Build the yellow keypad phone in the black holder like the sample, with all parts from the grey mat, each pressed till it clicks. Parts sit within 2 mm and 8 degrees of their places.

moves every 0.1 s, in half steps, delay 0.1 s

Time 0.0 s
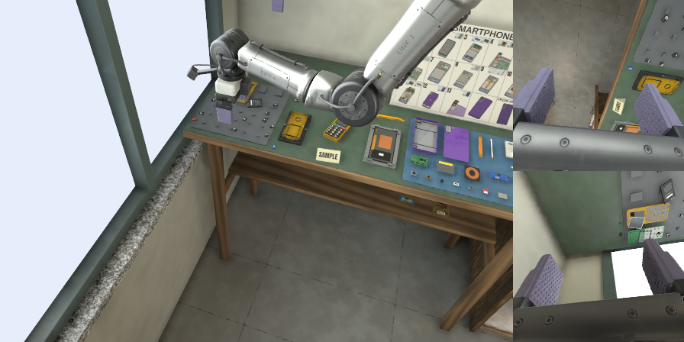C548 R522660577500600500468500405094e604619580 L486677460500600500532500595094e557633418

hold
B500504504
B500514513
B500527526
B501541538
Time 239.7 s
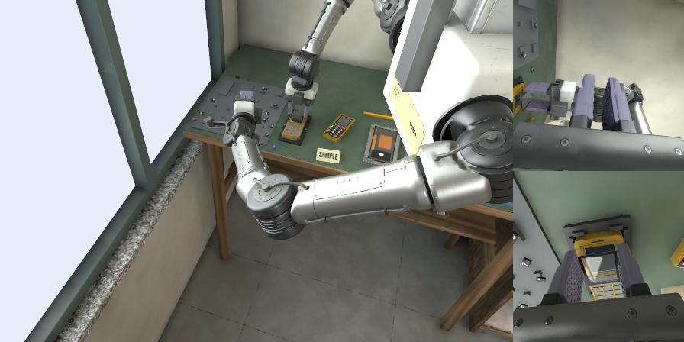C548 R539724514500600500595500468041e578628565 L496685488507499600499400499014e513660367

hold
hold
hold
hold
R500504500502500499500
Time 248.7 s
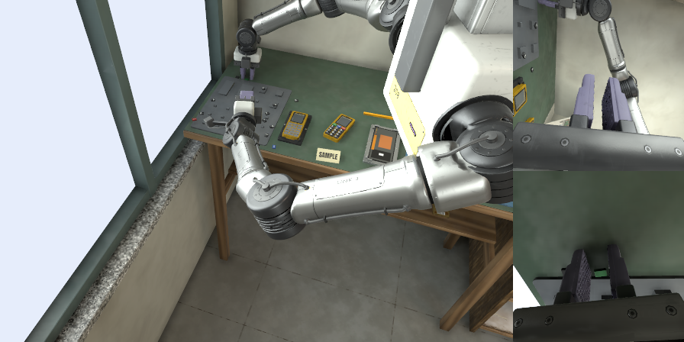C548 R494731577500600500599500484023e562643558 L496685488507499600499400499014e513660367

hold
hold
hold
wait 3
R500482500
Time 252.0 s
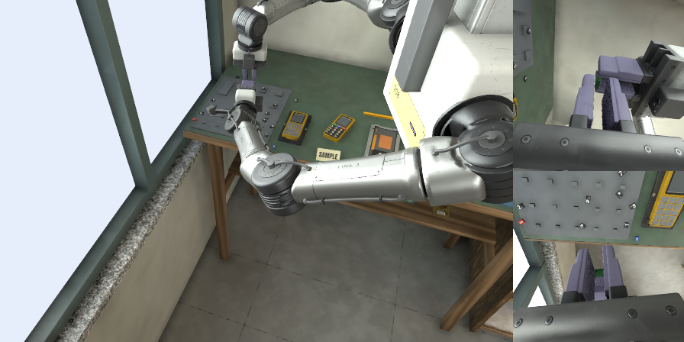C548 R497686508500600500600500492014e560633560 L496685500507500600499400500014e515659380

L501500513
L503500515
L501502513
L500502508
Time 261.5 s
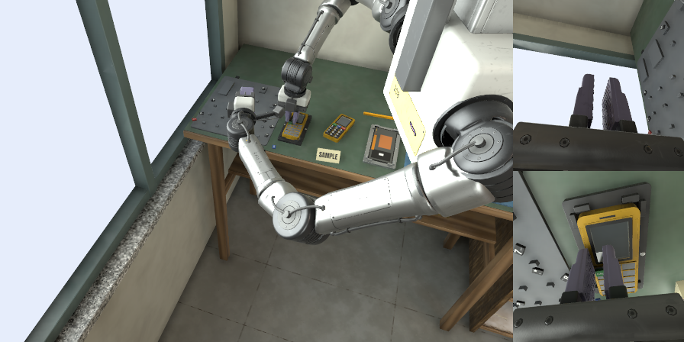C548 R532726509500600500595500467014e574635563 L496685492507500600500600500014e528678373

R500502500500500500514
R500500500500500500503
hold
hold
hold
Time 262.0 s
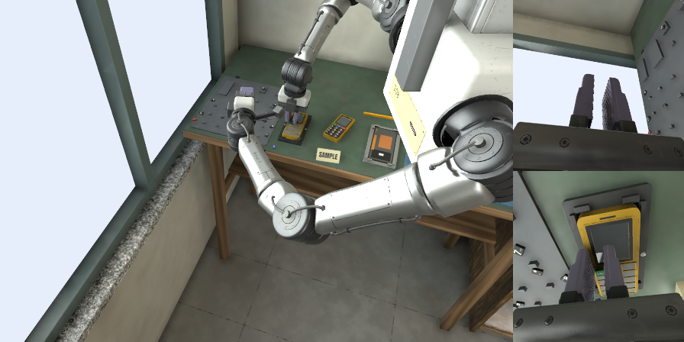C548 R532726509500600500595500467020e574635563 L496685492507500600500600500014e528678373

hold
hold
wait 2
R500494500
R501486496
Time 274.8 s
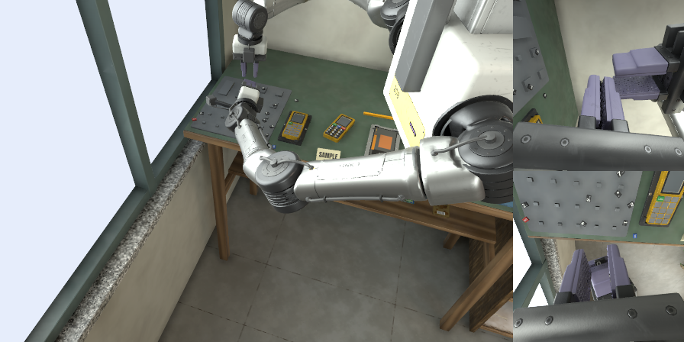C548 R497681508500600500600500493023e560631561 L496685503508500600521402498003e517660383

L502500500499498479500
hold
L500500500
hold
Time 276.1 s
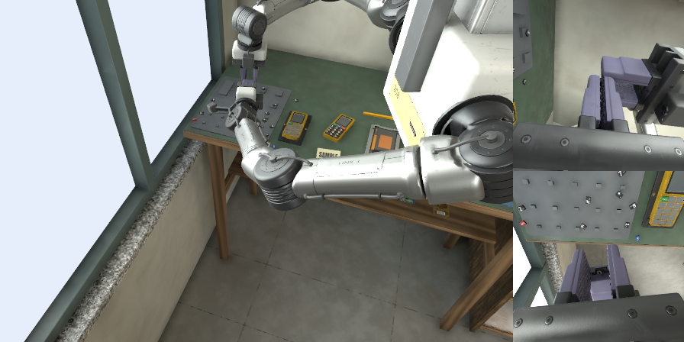C548 R497685508500600500600500491023e559632560 L497685503507500600500400500003e516658383

R502500500500500500487
hold
R500500500
hold
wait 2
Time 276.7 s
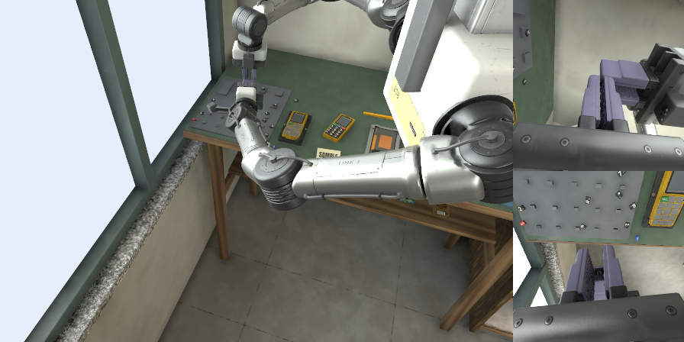C548 R497685508500600500600500491014e559632560 L497685503507500600500400500003e516658383

hold
hold
L500500500500500500514
L500500500500500500511
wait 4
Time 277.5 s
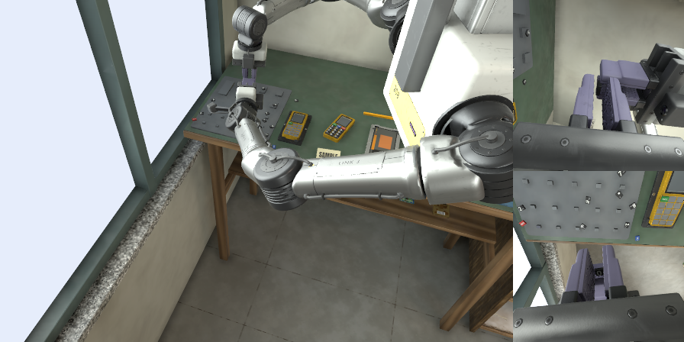C548 R497685508500600500600500491014e559632560 L497685503507500600500400500014e516658383

L500500492
L498500475
R507506497500502500500 L495500450
R516514493500504500500 L495500425
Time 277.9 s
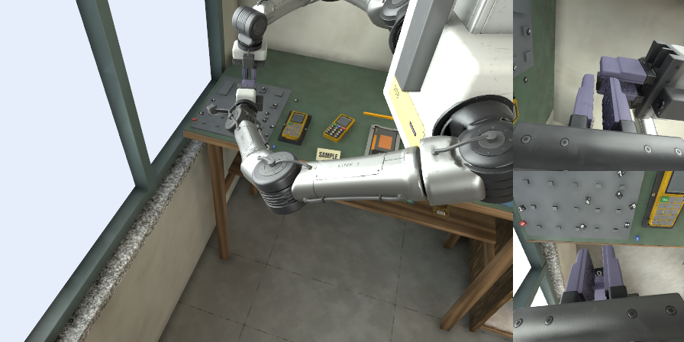C548 R497685508500600500600500491014e559632560 L496685500507500600500400500014e516659381

R536532486500506500500 L493500406500502500540
R558554479500510500500 L492500391500502500540e490504391
R574572474500514500500 L493500381500500500540e496502384
R585582470498516500500 L494502375500500500540
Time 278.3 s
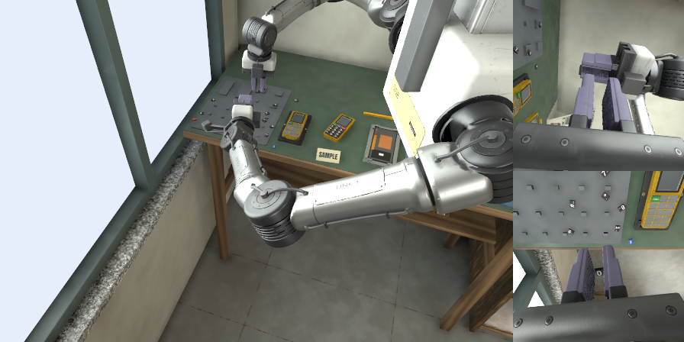C548 R506694505500600501599500485014e562633561 L494685480508500600500400500014e512659362

R587586471498516500500 L493500373502502500540
R587586471500516500500 L491500373502502500540
R581584471500516500500 L492500377500500500540
R567578475500514500500 L492500385500500500540
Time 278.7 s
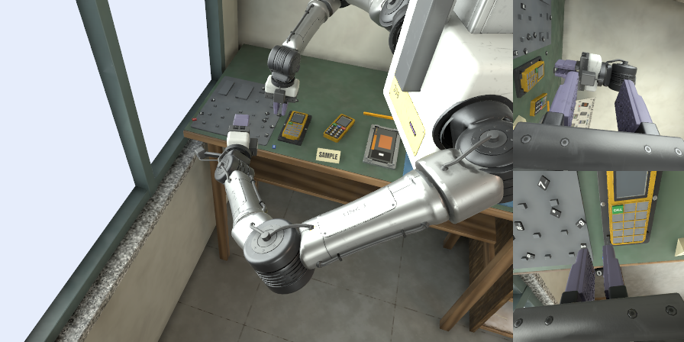C548 R524712498500600500596500473014e567637562 L492685453507500600500400500050e513657338

R547562484 L494502404500502500540
R524542493500504500500 L494502427
R508522500 L496500454
L499500479
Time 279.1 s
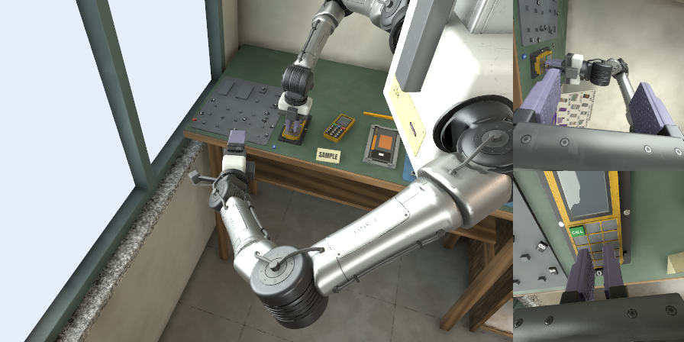C548 R532724495500600500595500468014e569643560 L491685435508500600501400500086e516652321

hold
hold
R500500500
R500504500
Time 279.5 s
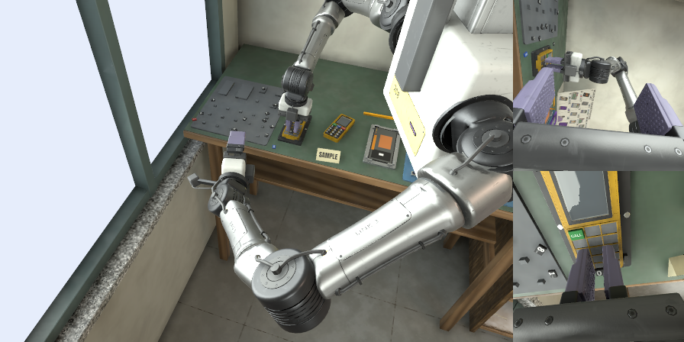C548 R532724495500600500595500468014e569643560 L491685433508500600500400500094e517651319

R500508500
R500510500
R500508500
hold
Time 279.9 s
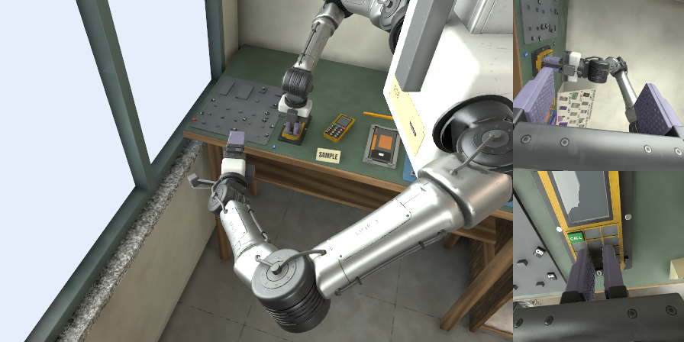C548 R532726495500600500595500468014e569644560 L491685433508500600500400500094e517651319

hold
R500500500500502498514
R500500500500502498503
R500500500500500500500
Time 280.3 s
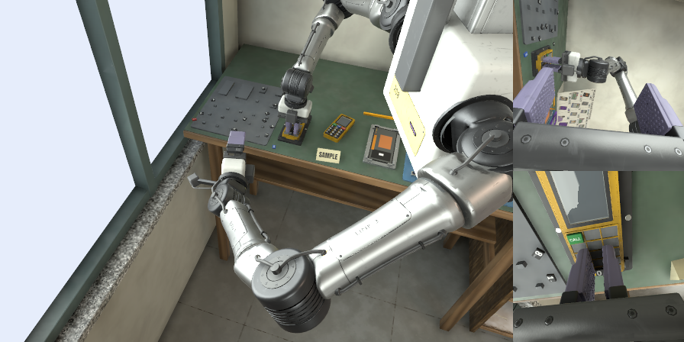C548 R532726495501600500595500467014e569645560 L491685433508500600500400500094e517651319

hold
hold
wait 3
R500494500
R497488497
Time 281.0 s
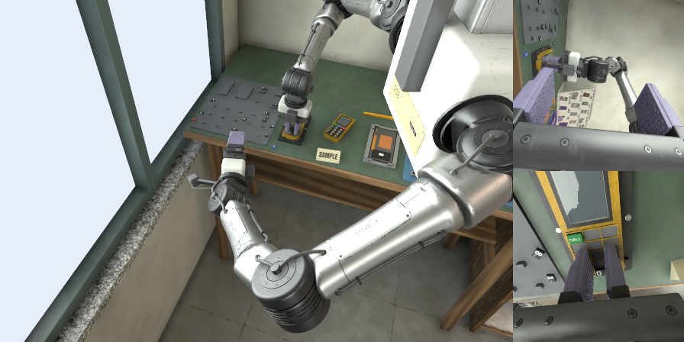C548 R532726495500600500595500468017e569645560 L491685433508500600500400500094e517651319

R483490486
R469496474
R474504478
R490510489
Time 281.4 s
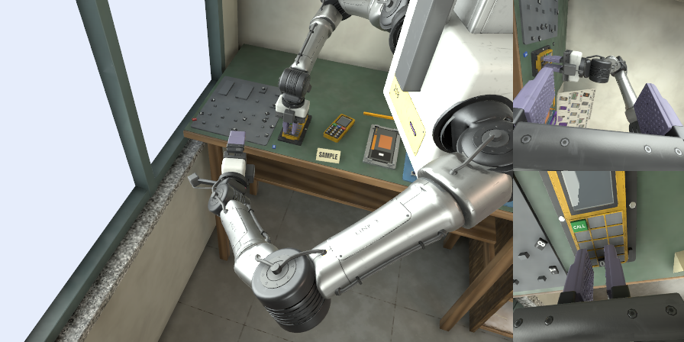C548 R529724493500600500595500468017e566646558 L491685433508500600500400500094e517651319

R502514500
R501514502
hold
R501510502 L500500500
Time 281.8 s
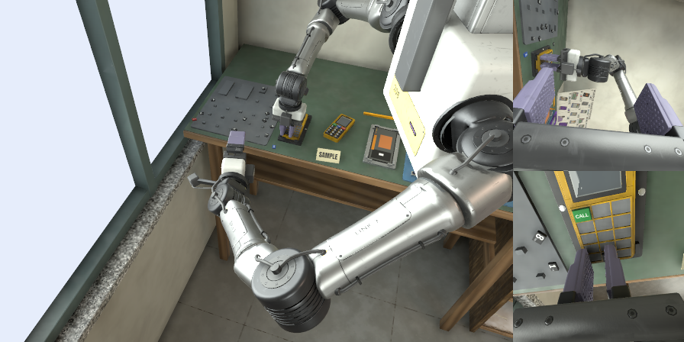C548 R528726491500600500595500468017e565648557 L491685433508500600501400500094e517651319

hold
hold
R501494502
R502480500502502500506
R497480497500512502500
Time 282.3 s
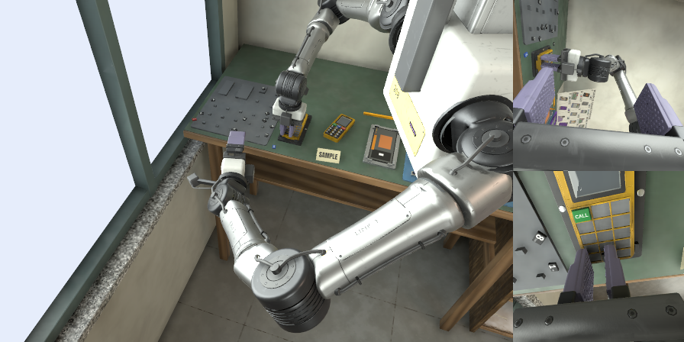C548 R528725492501600500595499467017e565648557 L491686433508500600500400500094e517651319

R491490494500526502500
R487498487500548500500
R483500477500570500500e483520486
R477500474500586500500
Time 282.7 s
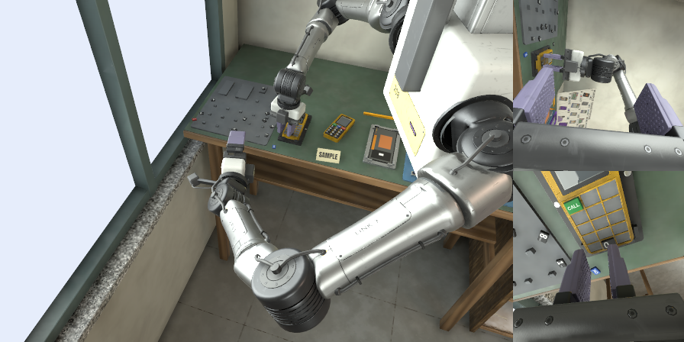C548 R526723490500600500583500445023e565649557 L491685434508500600500400500094e516651319

R475500474500594500500
R476500472500596500500
R478502472500594500500
R479506477500580500500
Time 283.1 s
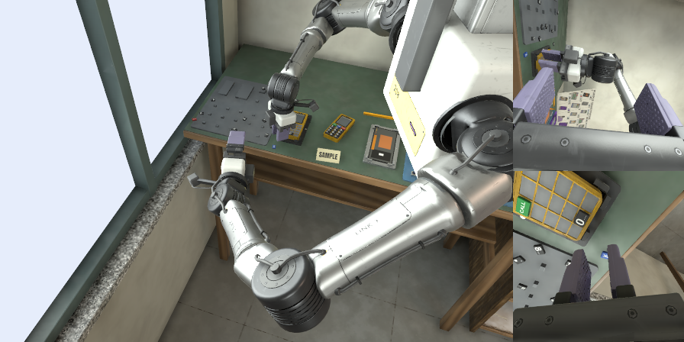C548 R521723484500600500531500405023e561655553 L491685433508500600500400500094e517651319

R483512484500562500500
R490516489500538500500
R497516495500518500500
hold
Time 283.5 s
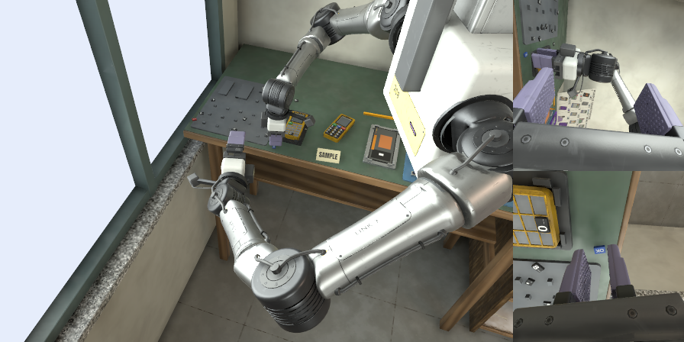C548 R518725481500600500492500400023e560662549 L491685433508500600500400500094e517651319

hold
R500500500
hold
R500502500
R498510500
R498518500
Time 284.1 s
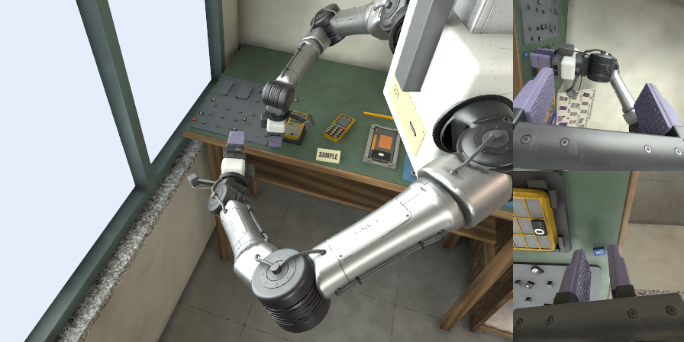C548 R518726481500600500491500400023e560662549 L491685433508500600500400500094e517651319

R500522500
R502520500
R500514500
R500508500
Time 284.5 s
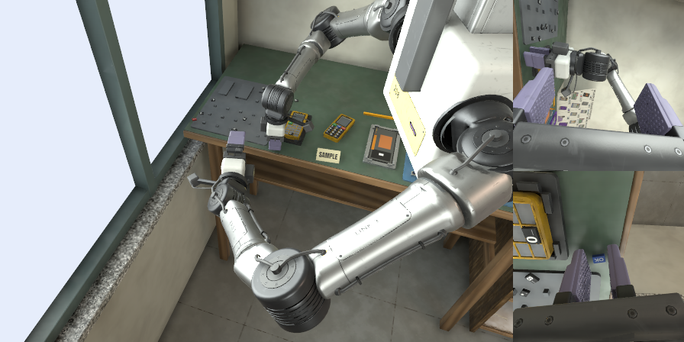C548 R518730481500600500491500400023e560664548 L491685433508500600500400500094e517651319

hold
R500500500
R500500500500502500487
hold
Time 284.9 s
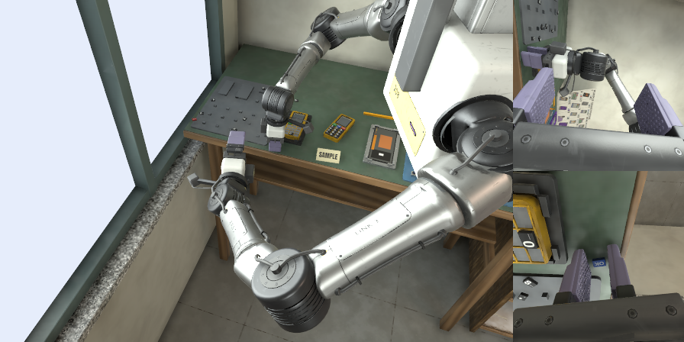C548 R518731481500600500491500400023e561664547 L491685433508500600500400500094e517651319

R500500500500500500500
hold
hold
hold
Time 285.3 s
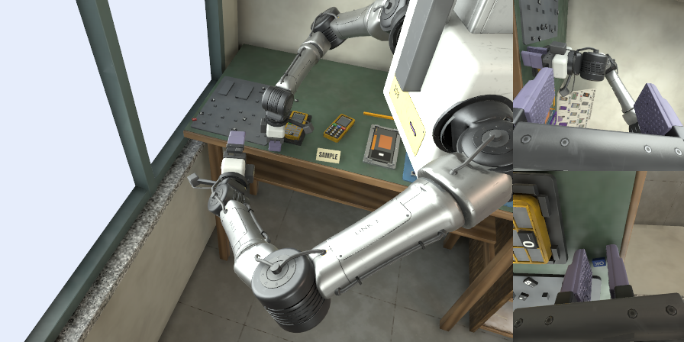C548 R518731481500600500491500400016e561664547 L491685433508500600500400500094e517651319

hold
hold
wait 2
R500482500
R500466500500502500500
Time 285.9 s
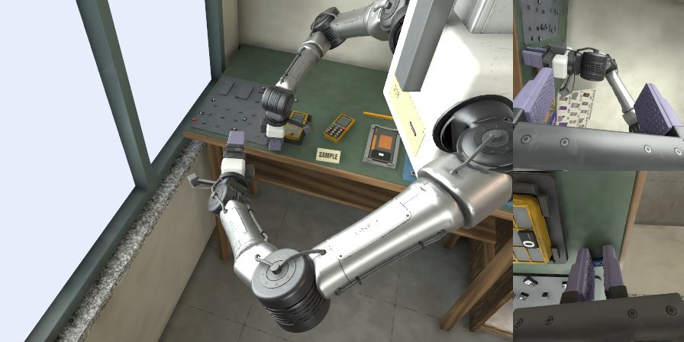C548 R518731481500600500491500400014e561664547 L491685433508500600500400500094e517651319

R503456505500512500500
R509460512500528500500
R519474523500554500500
R525486533500578500500
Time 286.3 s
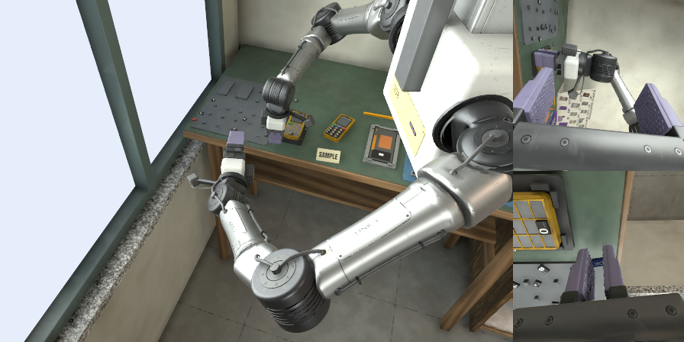C548 R518723482500600500481500402014e561661550 L491685433508500600501400500094e517651319

R530496538500592500500e535472527
R532500540500598500500
R532500540500600500500
R532500540500602500500
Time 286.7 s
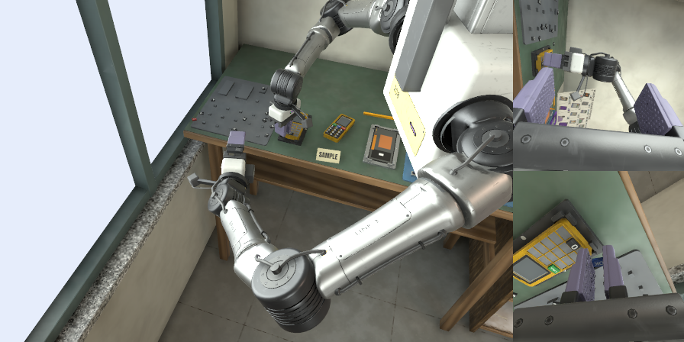C548 R524721489500600500427500431014e569656555 L491685433508500600500400500094e517651319

R531500542500602500500
R532500540500598500500
R527504535500586500500
R520508527500570500500
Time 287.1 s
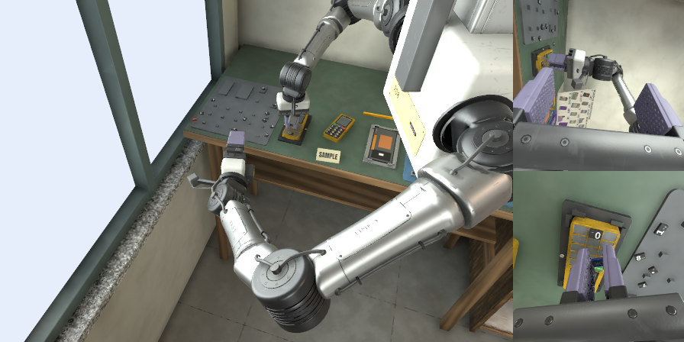C548 R531721498500600500400500497014e577648560 L491685433508500600500400500094e516651319

R512512517500544500500
R506512508500520500500
hold
hold
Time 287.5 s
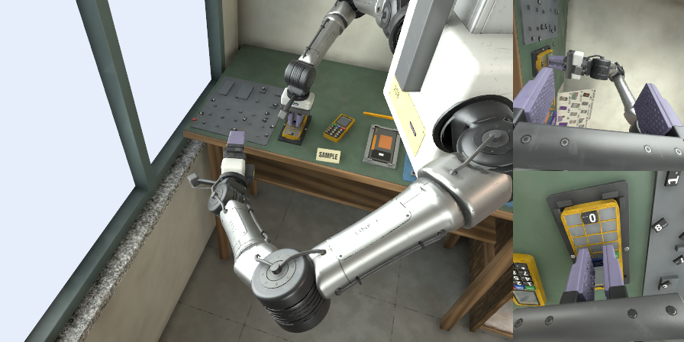C548 R534723502500600500405500532014e580645561 L491685433508500600501400500094e516651319

R500500500500500500500
hold
R500502500
R501506502
R501510502
R501510502
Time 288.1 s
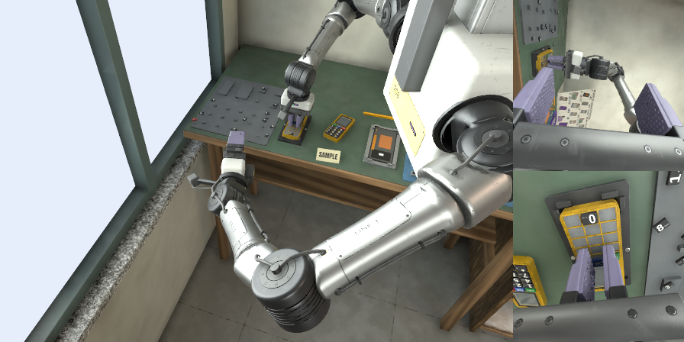C548 R534724502500600500405500532014e580645561 L491685433508500600500400500094e516651319

hold
R500502500
R500502500500500500514
hold
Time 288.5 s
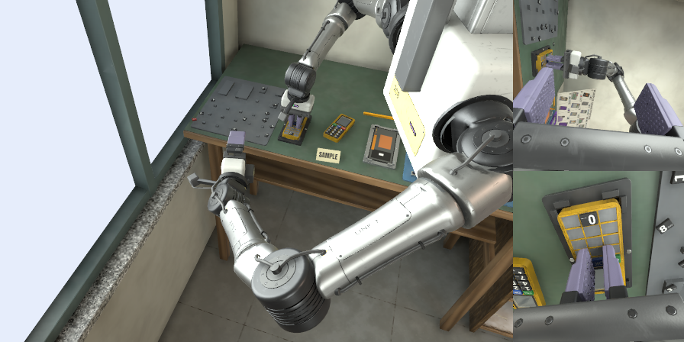C548 R535726502500600500405500532014e580646561 L491685433508500600500400500094e516651319

R500502500500500500503
hold
hold
hold
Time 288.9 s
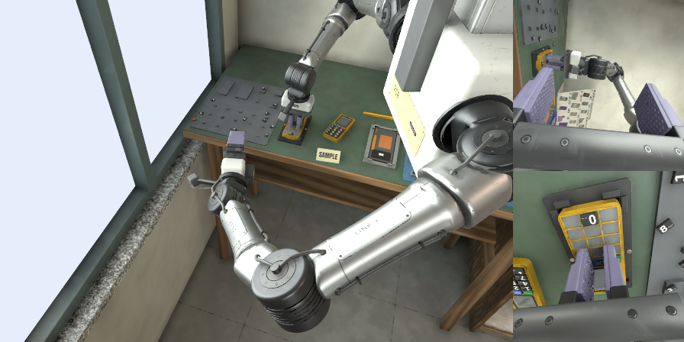C548 R535726502500600500405500532020e580646561 L491685433508500600500400500094e517651319

hold
hold
hold
hold
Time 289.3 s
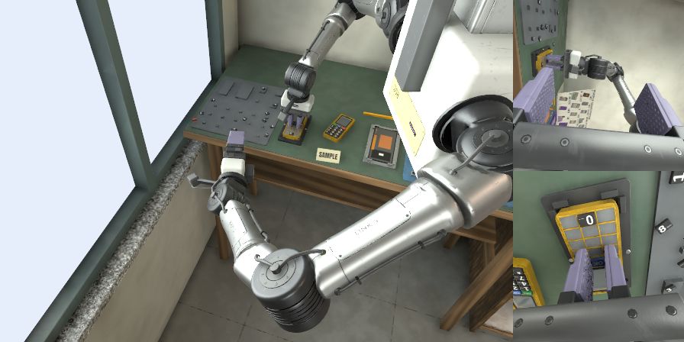C548 R534726502500600500405500532017e580646561 L491685433508500600501400500094e516651319

R500494498
R500490500
R492490506
R485496513
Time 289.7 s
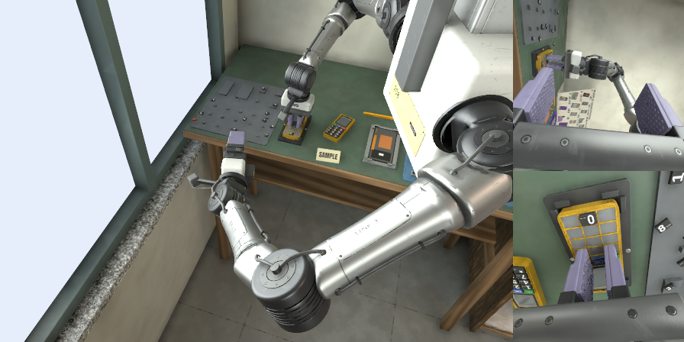C548 R534725502500600500405500532017e580645561 L491685433508500600500400500094e516651319

R485504511
R495510505
R500514500
R502514499
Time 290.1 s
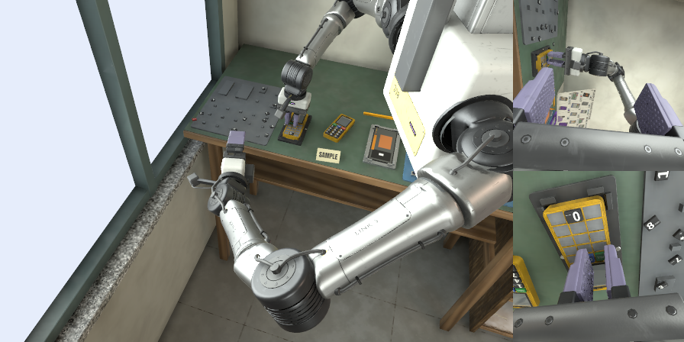C548 R532725504500600500405500532017e580645561 L491685433508500600501400500094e516651319

R500512498
hold
hold
hold
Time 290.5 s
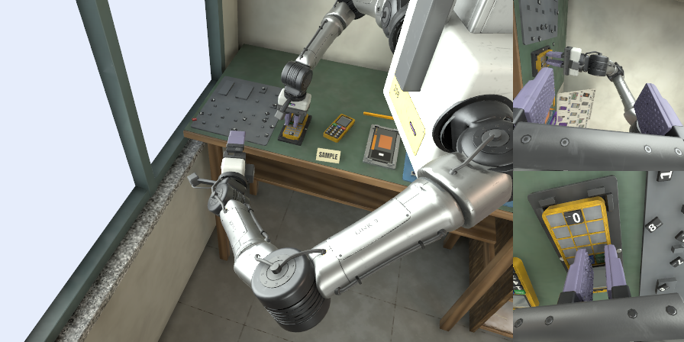C548 R532726504500600500405500532017e580646561 L491685434508500600500400500094e517651319

R500494498
R498478500500500500506
R486472507500498500500
R467478517500494500500
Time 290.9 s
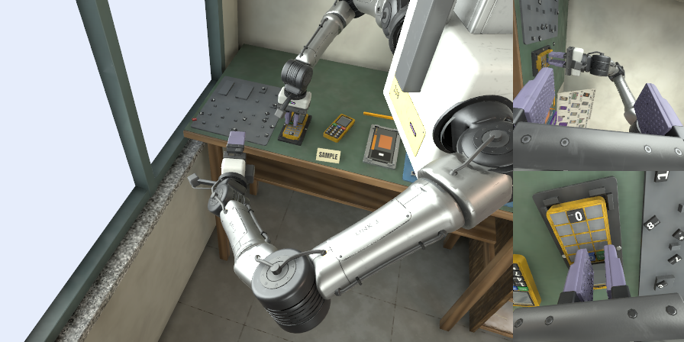C548 R532723504500600500405500532017e579645562 L491685433508500600500400500094e516651319

R437490531500490500500
R414496542500484500500
R396498550500482500500
R389498552500480500500e461526483
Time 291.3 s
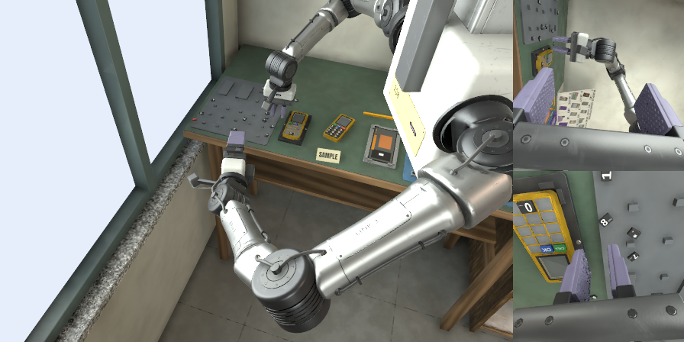C548 R518721511500600500403500523023e577645561 L491685433508500600500400500094e516651319

R387500552500480500500
R389500554500480500500
R389500554500480502500
R389500554501480502500
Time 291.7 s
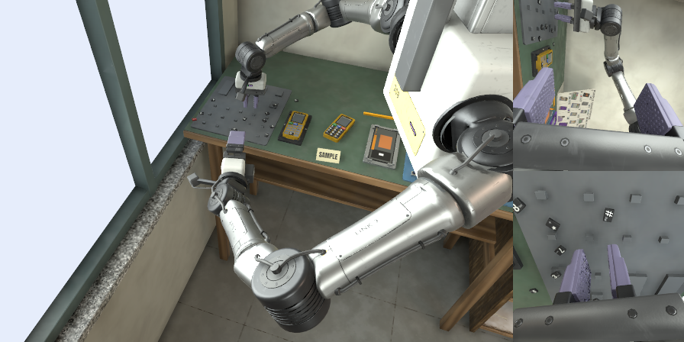C548 R495721523501600499400501509023e567651557 L491685433508500600501400500094e517651319

R389500554502480500500
R389500552502480500500
R403506545501482502500
R423514538501486502500
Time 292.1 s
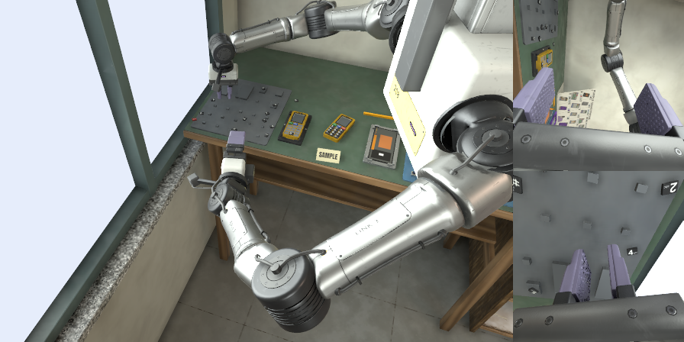C548 R472721534501600499400501495023e553658548 L491685433508500600501400500094e517651319

R455520525502492500500
R479520512
hold
R500506502
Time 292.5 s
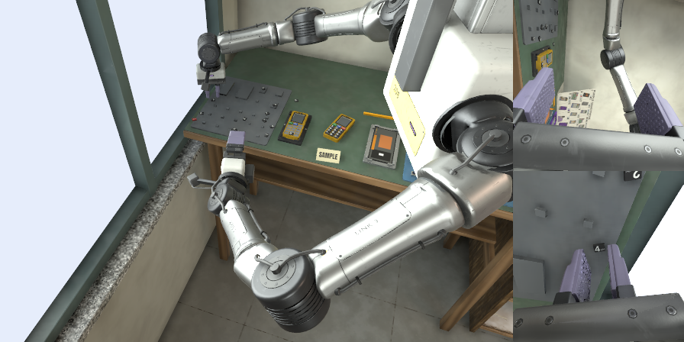C548 R464724538501600500401501490023e543660541 L491685433508500600500400500094e517651319

hold
hold
R500510500500498500500
R500518502
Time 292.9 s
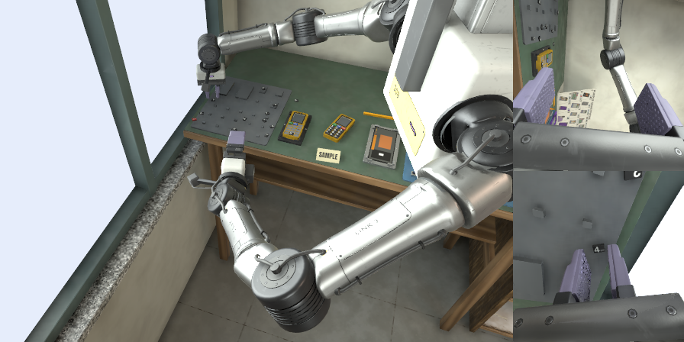C548 R464725539500600500401500490023e543660541 L491685433508500600500400500094e517651319

R500522500
R500518500
R500514500
R500508500
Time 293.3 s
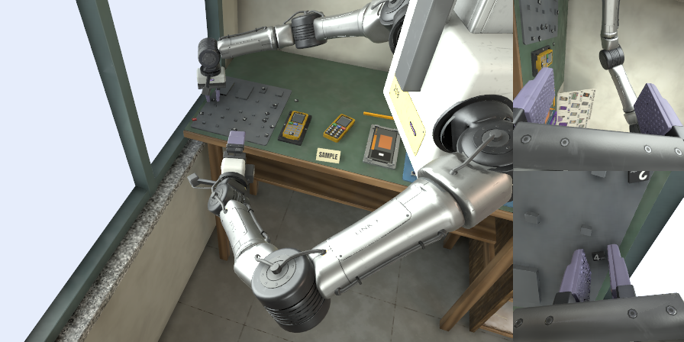C548 R464729539500600500401500489023e543662539 L491685433508500600500400500094e517651319

R500504500
hold
R500500500500500500487
hold
hold
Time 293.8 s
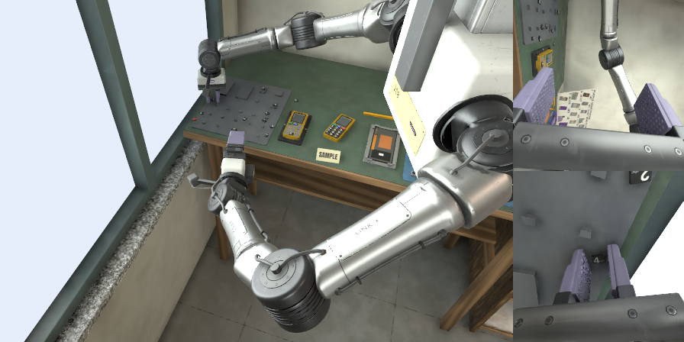C548 R464730539500600500401500489023e542662539 L491685433508500600500400500094e517651319

hold
hold
hold
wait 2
R500482500
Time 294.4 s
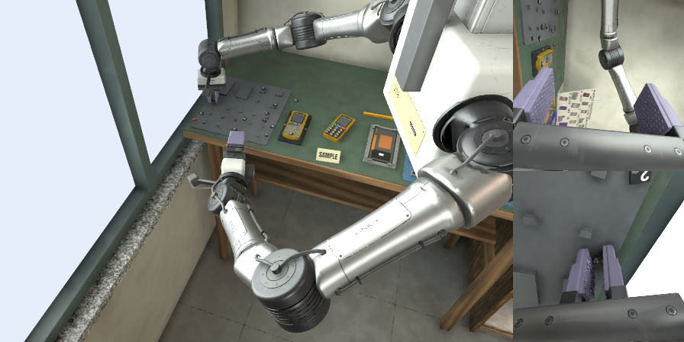C548 R464730539500600500401500489014e542662539 L491685433508500600500400500094e517651319

R502466500500498500500
R509456496500488500500
R522462487500474500500
R543474475500452500500e536476539
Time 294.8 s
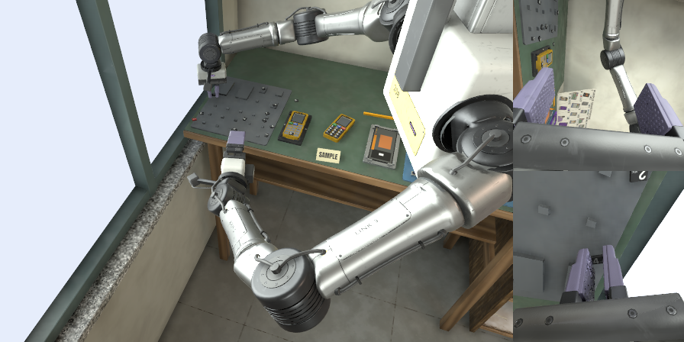C548 R465723538500600500401500483014e544660541 L491685434508500600501400500094e517651319

R562486465500430500500e545474543
R574494458500414500500e552474543
R579500453498408500500e549474538
R582502449499404498500
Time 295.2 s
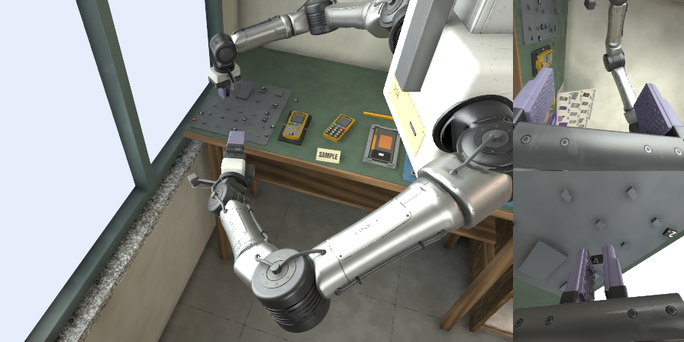C548 R477720530499600501423500436014e553655550 L491685434508500600500400500094e516651319

R584502450499404498500
R583502452500404498500
R583502452500404500500
R581500451498404500500
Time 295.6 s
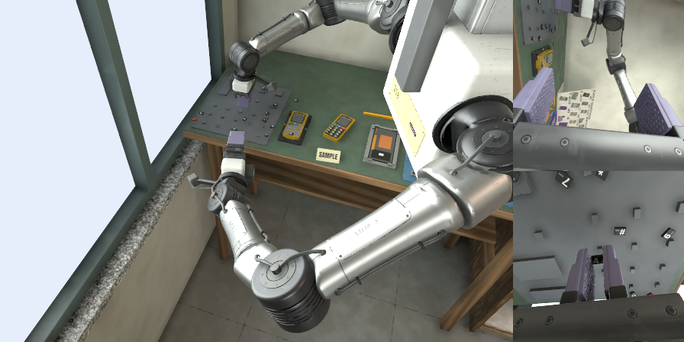C548 R494720520499600501481501402014e562649556 L491685433508500600500400500094e516651319

R581502451499404498500
R581502451500404498500
R581500451500404500500
R581500451500406500500
